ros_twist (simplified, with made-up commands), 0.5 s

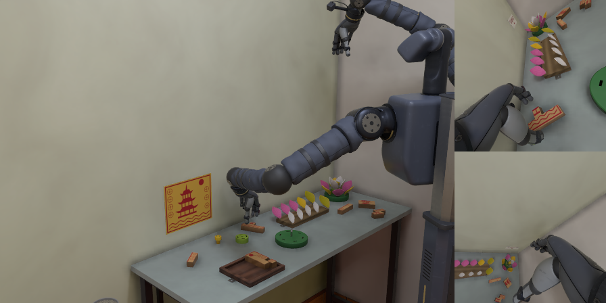R 450 141 1380, 0 0 -100, 100 0 0, 96, tips 15 -12 123, 21 106 124, 4 106 125, -13 107 122, -28 104 102. L 414 510 754, 0 0 -100, -81 59 0, 65, tips 15 -6 125, 24 -86 125, 6 -86 125, -10 -40 66, -21 -39 59. Base. Camera -1357 952 1509, 95 -19 -26, -20 -98 -2

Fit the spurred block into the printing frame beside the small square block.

right_twist: {linear: {x: 0.000, y: 0.000, z: 0.000}, angular: {x: 0.00, y: 0.00, z: 0.00}}
right_gripper: {position: 0.096}
right_thumb: {thumb_x: 0.000, thumb_y: 0.000, thumb_z: 0.000}
right_index: {index_x: 0.000, index_y: 0.000, index_z: 0.000}
right_middle: {middle_x: 0.000, middle_y: 0.000, middle_z: 0.000}
right_ring: {ring_x: 0.000, ring_y: 0.000, ring_z: 0.000}
right_little: {little_x: 0.000, little_y: 0.000, little_z: 0.000}
left_twist: {linear: {x: 0.000, y: -0.001, z: -0.053}, angular: {x: 0.00, y: 0.00, z: 0.00}}
left_gripper: {position: 0.048}
left_thumb: {thumb_x: 0.000, thumb_y: -0.007, thumb_z: 0.000}
left_index: {index_x: 0.000, index_y: 0.014, index_z: 0.000}
left_middle: {middle_x: 0.000, middle_y: 0.012, middle_z: 0.000}
left_ring: {ring_x: 0.000, ring_y: 0.000, ring_z: 0.000}
left_little: {little_x: 0.000, little_y: 0.000, little_z: 0.000}
cmd_vel: {linear: {x: 0.000, y: 0.000}, angular: {z: 0.000}}
